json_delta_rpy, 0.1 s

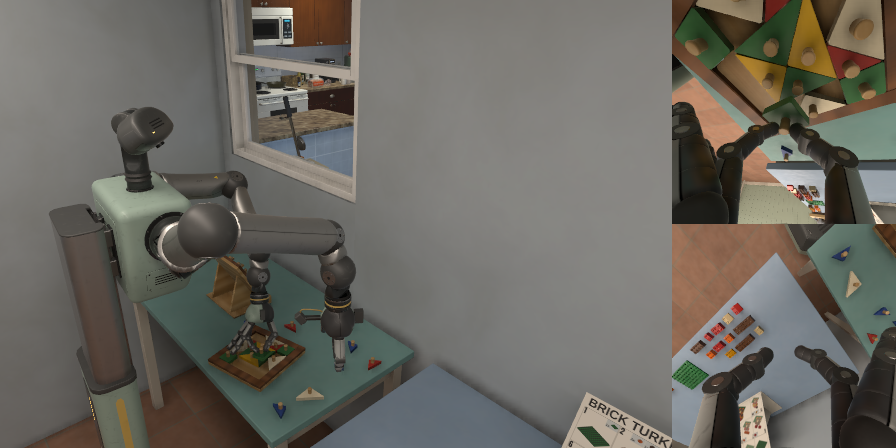R 299 -543 344, 0 -1 -100, 50 87 -1, 24, tips 0 -21 145, 23 103 129, 0 20 147, -23 103 129. L 322 -98 83, -19 -31 -93, 95 -30 -9, 10, tips 0 15 145, 23 -98 133, 0 -13 147, -23 -93 137. Base. Camera -247 -1268 1091, 54 73 -41, 80 -59 1

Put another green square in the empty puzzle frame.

{"left": {"position": {"x": -7.5, "y": -8.7, "z": -0.9}, "rotation": {"roll": 0.1, "pitch": 0.1, "yaw": -0.6}, "grip": 0.00}}
